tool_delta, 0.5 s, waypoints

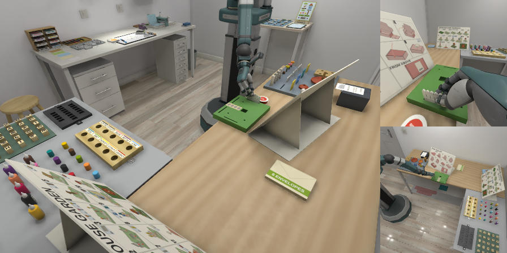R 293 495 888, 43 78 -45, -70 -3 -72, 1, tips 16 37 125, 25 53 126, 7 53 124. Base. Camera 1357, -1 62 79, 100 2 0

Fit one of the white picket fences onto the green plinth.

R499503502500500500499t500506498i499498499m500497499 B500500500
